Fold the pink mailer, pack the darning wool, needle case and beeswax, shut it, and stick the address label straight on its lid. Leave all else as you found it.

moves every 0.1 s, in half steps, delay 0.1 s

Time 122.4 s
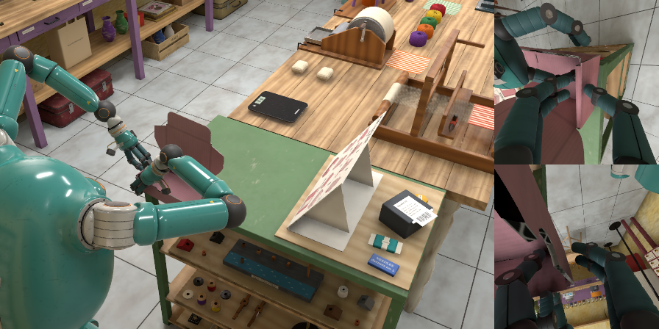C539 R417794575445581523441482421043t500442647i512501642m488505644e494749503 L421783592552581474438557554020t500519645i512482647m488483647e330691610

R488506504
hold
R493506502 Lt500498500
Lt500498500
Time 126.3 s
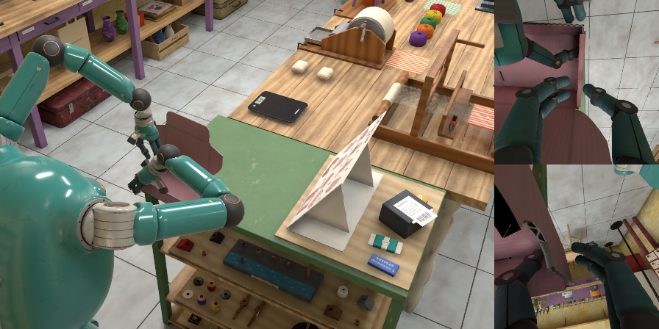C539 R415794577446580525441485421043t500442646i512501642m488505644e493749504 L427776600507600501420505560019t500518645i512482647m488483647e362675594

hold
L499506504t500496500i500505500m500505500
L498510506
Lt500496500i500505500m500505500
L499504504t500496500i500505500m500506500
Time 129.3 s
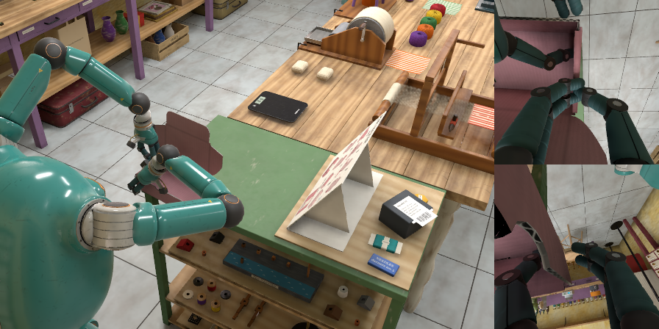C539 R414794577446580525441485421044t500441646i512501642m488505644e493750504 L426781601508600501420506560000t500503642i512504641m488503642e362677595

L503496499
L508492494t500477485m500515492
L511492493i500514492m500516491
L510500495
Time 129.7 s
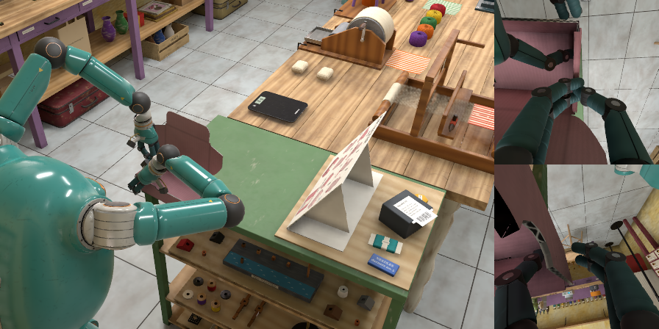C539 R414794577446580525441485421043t500442646i512501642m488505644e493749504 L427779600507600501420505560000t500502643i512503643m488503643e363676595

L507512498t500478486i500513493m500514492
L504520499t500478485i500514492m500515491
L503524499t500477485
L503530499t500477485
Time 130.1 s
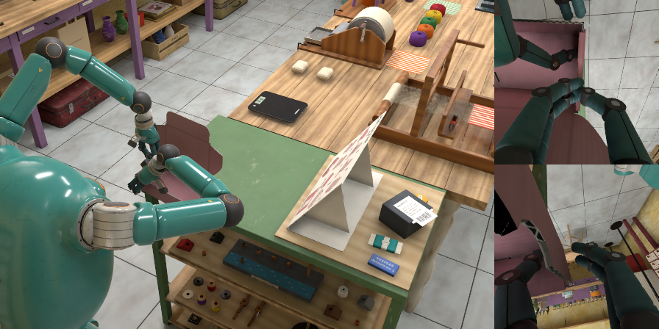C539 R414794577446580525441485421044t500442646i512501642m488505644e493749504 L427779600507600501420505560000t500502643i512503643m488502643e363677594

L503534499
L504534499t500479486
Lt500480486i500513492m500514491
L505532498t500481487
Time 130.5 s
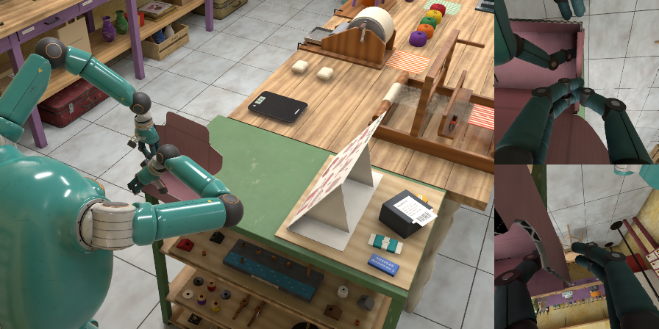C539 R414794576446580525441485421044t500441646i512501642m488505644e493749504 L427780600507600502420505560000t500500641i512503643m488503643e363677595

Lm500513492
Lt500482488i500511493m500512493
Lm500511493
Lt500483488
Lt500483488i500510494
L505530498m500510494
L505532498t500484488i500509495
L505534498m500509495
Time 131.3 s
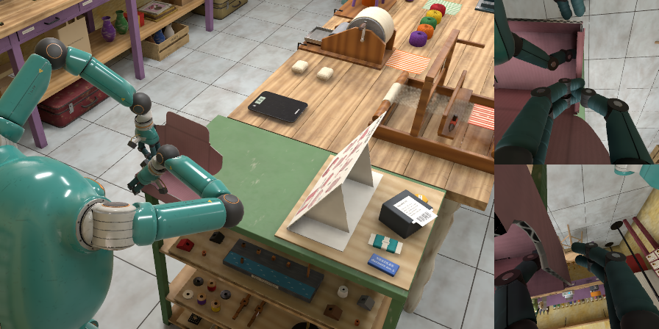C539 R414794577446580525441485421044t500441646i512501642m488505644e493749504 L427780600507600501420505560000t500501639i512504641m488504642e363677595

L505536498t500485489i500508495
L505536498t500483490i500509495m500510495
L505536498
Li500510496m500511495
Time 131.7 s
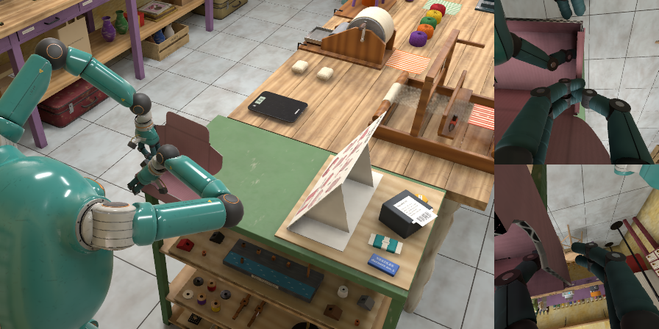C539 R414794576446580525441485421044t500441646i512501642m488505644e493749504 L427781600508600501420505560000t500501637i512504640m488504641e364677595

L505536498t500482492
Li500511495
L505532498t500482492i500510495
L505516498t500495499i500497501m500498500
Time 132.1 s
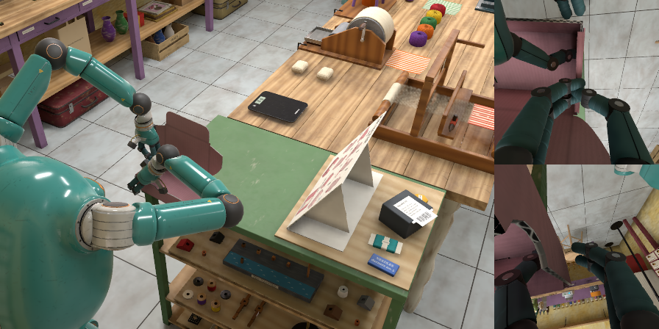C539 R414794576446580525441485421044t500441646i512501642m488505644e493749504 L427781600508600501420505560000t500501638i512504641m488504642e363677595

L503494499498502499500t500523507i500471507m500472506
L497480503498510495500t500539507i500457506m500456506
L490470509499520489500m500460505
L485476514499526485500t500530501i500471500m500471500
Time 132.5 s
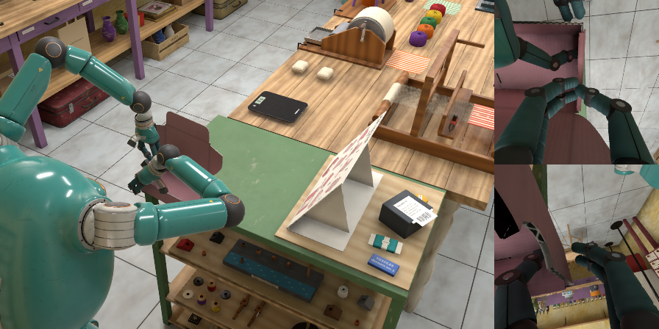C539 R415794577446580525441485420043t500443647i512501642m488505644e493750504 L427777600510600500423508564031t500524646i512477648m488477648e358675596

L485490514498530482500i500485499m500485499
L485500514496532482500m500492499
L487502514496534482500
L487502514498534482500t500501500
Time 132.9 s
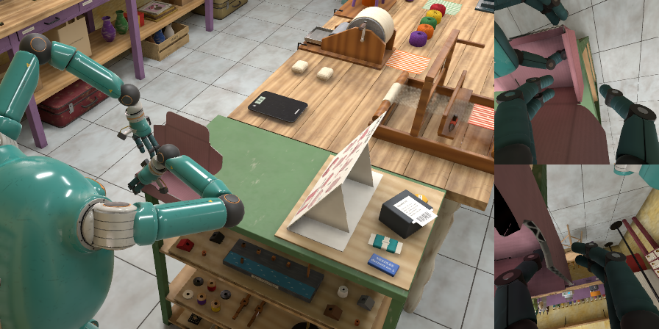C539 R415794577446580525441485420043t500442647i512501642m488505644e493749504 L423774603522597495441517579072t500545645i512456647m488456647e346678602

L488502515498532482500
L491504514496532482500
L492506516496532482500
L496508518498532482500
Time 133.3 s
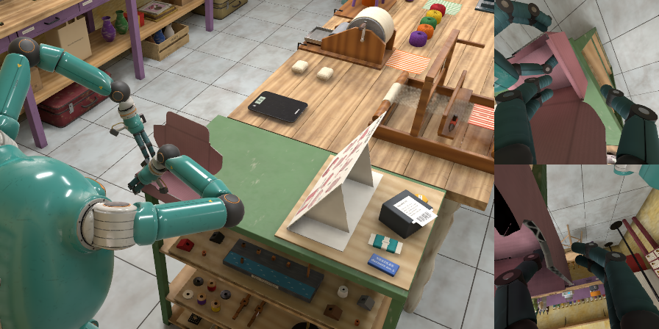C539 R414794577446580525441485421043t500442647i512501642m488505644e493749504 L421774605532594487465525591073t500546645i512456647m488456647e335686608

L499508516498534482500
L502510518498534482500
L504512518498532482500
L504512518496532482500
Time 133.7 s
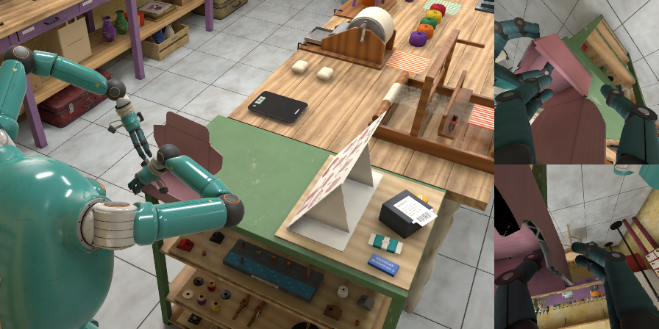C539 R414794577446580525441485421043t500442647i512501642m488505644e493749504 L421775609539589477492529596073t500546645i512456647m488456647e329695612

L505512516496534482500
L504512518498534480500
L507512517498532480500
L507510517498532482500
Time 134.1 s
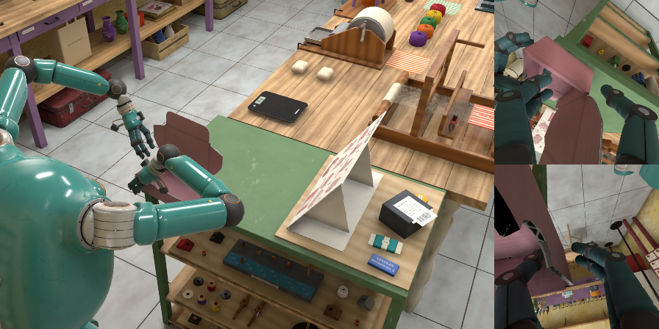C539 R414794577446580525441485421043t500442647i512501642m488505644e493749504 L422777612544583465520529594073t500546645i512456647m488456647e328705614

L506512519498534482500
L504512518498534482500
L504512518498532482500
L507510517498532482500
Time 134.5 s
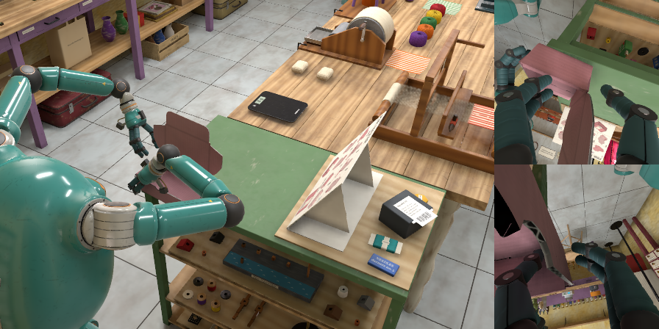C539 R414794577446580525441485421043t500442647i512501642m488505644e493749504 L423779615544576452546527585073t500546645i512456647m488456647e331714616

L509512516498532482500
L520514505495530484500
L530516491494526487500
L535514478496516494500
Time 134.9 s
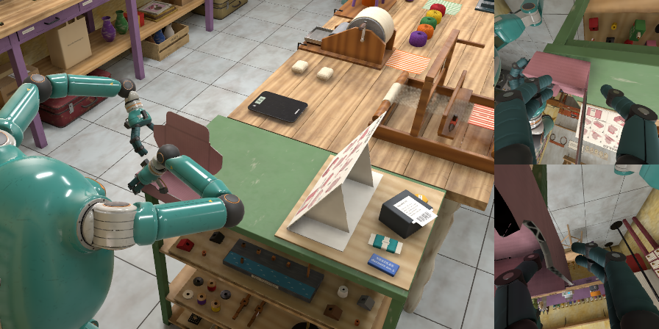C539 R414794577446580525441485421043t500442647i512501642m488505644e493749504 L427781615540569439569522569073t500546645i512456647m488456647e340723615

L534512469496506499500
L519508470498500499500
L500506477501498498500
L489504482
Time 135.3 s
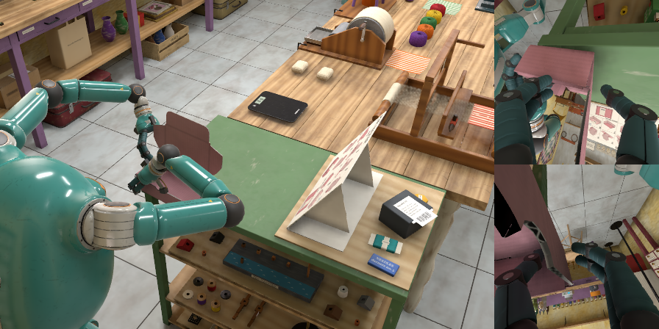C539 R415794577446580525441485420043t500442647i512501642m488505644e493749504 L431782609539568438570522568073t500546645i512456647m488456647e342724615

L489504483501498498500
L493504489
L496502499500498500500
L500502500
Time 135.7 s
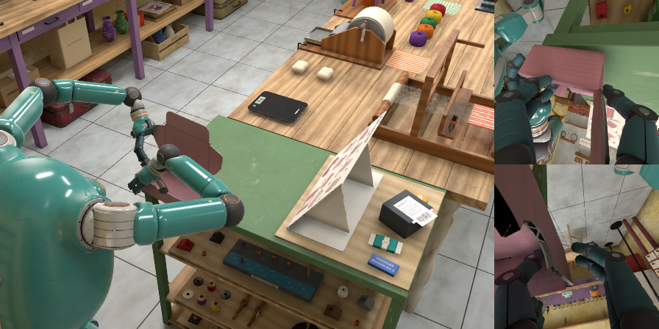C539 R414794577446580525441485420043t500442647i512501642m488505644e493749504 L429783607540568438570521568075t500547645i512456647m488456647e339723616

hold
Lt500497501
L499504497
L496504494
L494506494t500497500
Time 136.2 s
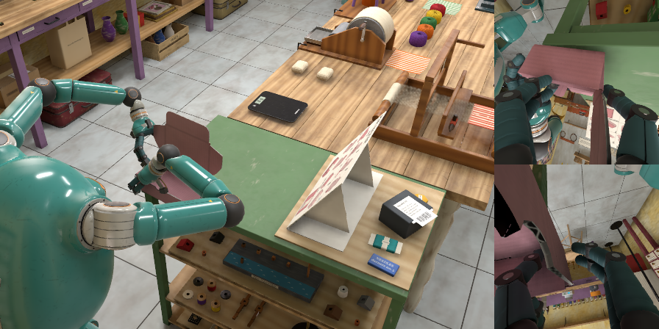C539 R414794577446580525441485421043t500442647i512501642m488505644e493749504 L429783606541568439570520569075t500548646i512456647m488456647e338723616

L494506492t500494500i500503500m500503500
L494508492t500491499i500506499m500506499
L494508492t500490499
Lt500492499
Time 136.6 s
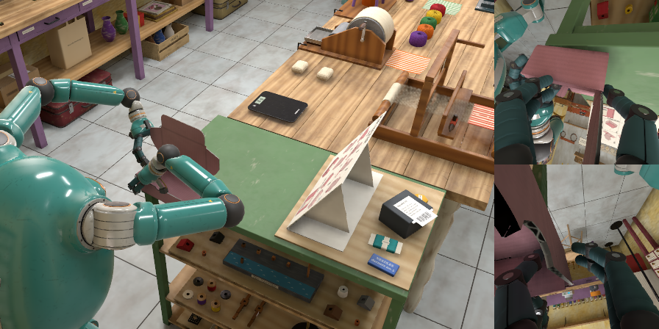C539 R414794577446580525441485420043t500442647i512501642m488505644e493749504 L428783605541568439570520569071t500547645i512458646m488460646e337723616

Lt500494500i500502501m500501501
Lt500495500i500501501m500499501
Lt500496500m500498501
Lt500497500i500500501m500498500
L496512499
L498516499i500499500m500498499
L498518499m500498500
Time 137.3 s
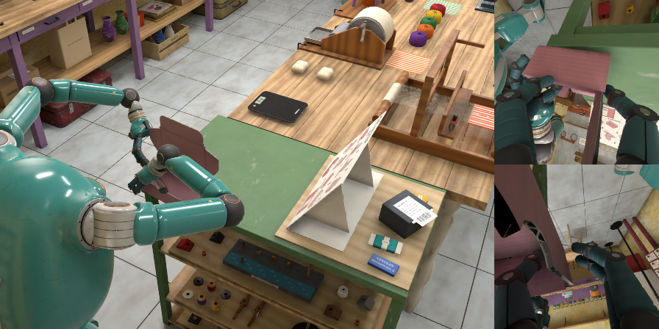C539 R414794577446580525441485420043t500442647i512501642m488505644e493749504 L428783605540568438570521569073t500548645i512458646m488459647e337723616

L498520499t500497500
L499520497
L501514498
L501516498i500500501
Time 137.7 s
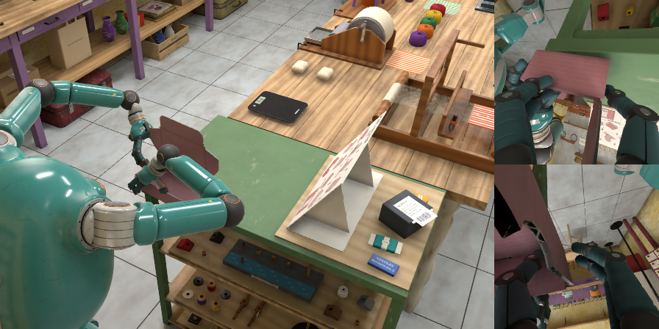C539 R414794577446580525441485421043t500442647i512501642m488505644e493749504 L428785605541568439570520569075t500548645i512457646m488457647e337724616

L501518498
L499522497
L499524497m500501500
L499524497t500496500i500502500m500502500
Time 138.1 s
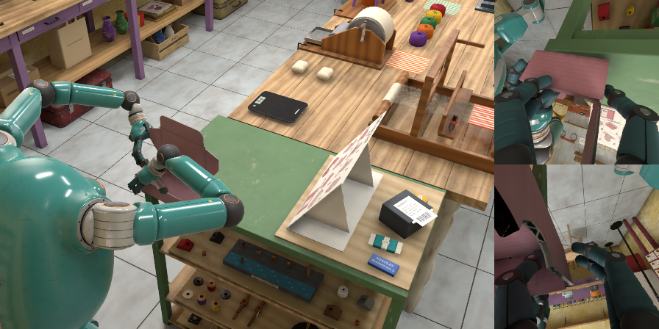C539 R414794577446580525441485420043t500442647i512501642m488505644e493749504 L428786605540567438570522568075t500548645i512456646m488456646e337725616

hold
Lt500495500i500503501m500503500
hold
Ri500493494m500492494 Lt500496500
Ri500489492m500487492 Lt500497500m500502500
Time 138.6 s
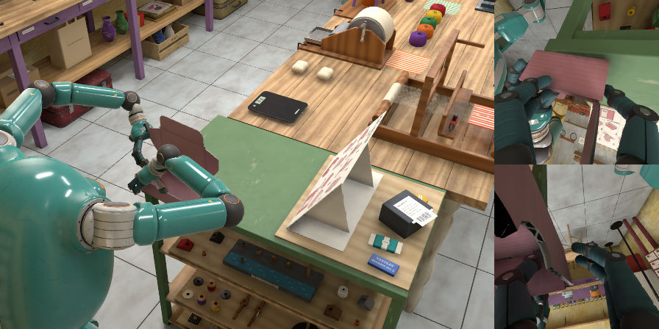C539 R414794577446580525441485420042t500442646i512499641m488503643e493749504 L428786605540567437570522568075t500547645i512455646m488456646e338725616

Ri500490492m500487492 Li500502501
Ri500492493m500490492
Ri500495493m500494493
Ri500496494m500495493
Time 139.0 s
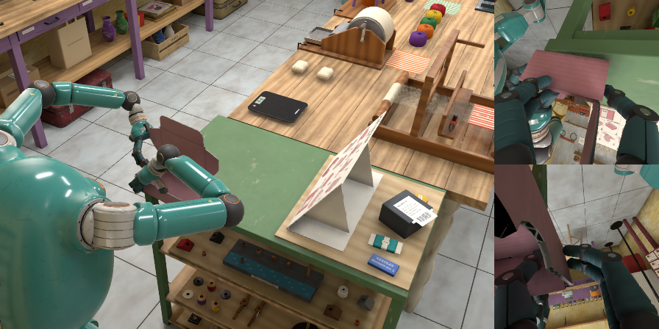C539 R414794577446580525441485420031t500441646i512489631m488492634e493749504 L428786605540567438569522568075t500547645i512455646m488456646e338725616

Ri500497494m500493492
Ri500496493m500492491
Ri500495493m500490490
Ri500495492m500489488
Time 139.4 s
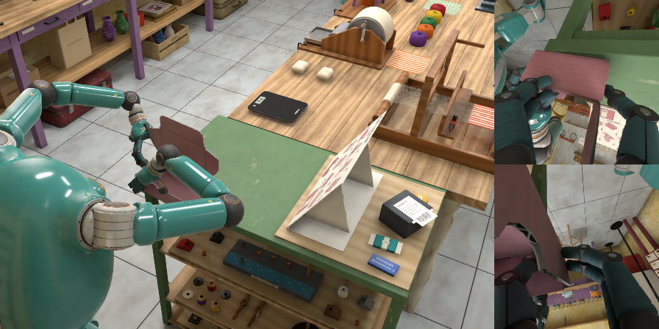C539 R414794576446580525441485420031t500440646i512487627m488489630e493749504 L428786605540567438569522568075t500547645i512455645m488456646e338725616

Ri500494491m500488487
hold
Lt500498500
hold
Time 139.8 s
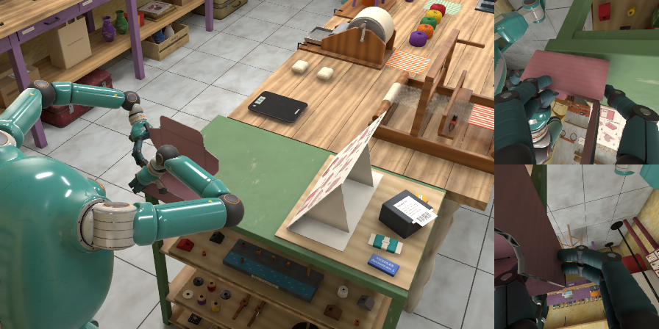C539 R414794576446580525441486420030t500438645i512484622m488485626e493749504 L428786605540567438569522568075t500548645i512456645m488456646e338725616

R499520504
R496516505 L499524496
R495512507i500501503m500501495
R495506507i500502504m500502496
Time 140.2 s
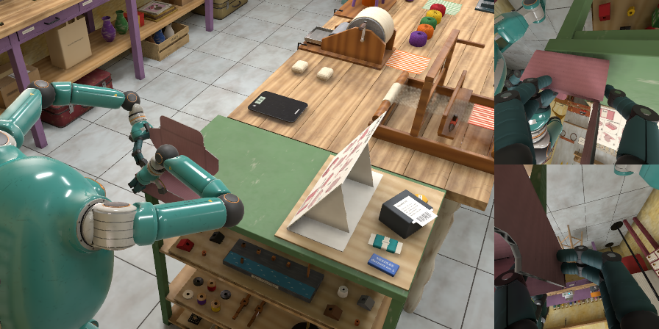C539 R414794576447581525441485421031t500437645i512484621m488485626e493749505 L428786605540567438570522568075t500548645i512456645m488456646e338725616

R494502506i500503506m500503497 Lt500497501
R492498506m500499494 L499524496
Ri500500501m500495493 L499526496t500496501
R492500504i500498497m500491492 L500530494t500495500i500504501m500504501
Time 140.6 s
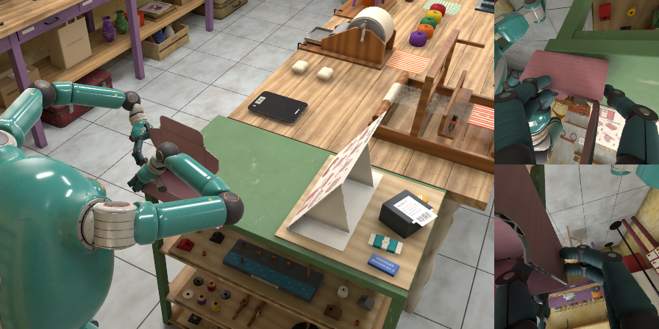C539 R414793577446581522440481422033t500437646i512487627m488489623e492749506 L428786605540567437570522568075t500547646i512454645m488455646e338725616

R492500504 L500534494t500494500i500505501m500505501
L498536493m500506501
Ri500499498m500496500
Rm500495501 Lt500496500
